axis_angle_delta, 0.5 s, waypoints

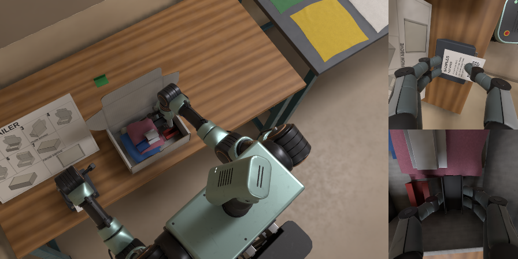R 542 -189 833, 8 9 -99, 99 -14 6, 29, tips 0 -23 145, 12 22 147, -12 22 146. L 514 229 957, 21 -11 -97, -98 1 -21, 41, tips 0 29 146, 12 -29 147, -12 -29 147. Base. Camera 5 263 2476, 24 -29 -93, -68 -73 6

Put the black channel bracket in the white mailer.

right position: 0.0 0.0 -1.2; rotation: 0.81 0.58 0.01 0.5; gripper: 1.4; thumb: 0.0 1.4 -0.4; index: 0.0 -1.4 -0.5; middle: 0.0 -1.1 -0.4
left position: 0.0 0.0 0.0; gripper: 4.1; thumb: 0.0 -0.1 0.0; index: 0.0 0.1 0.0; middle: 0.0 0.1 0.0
base: 0.0 0.0 0.0
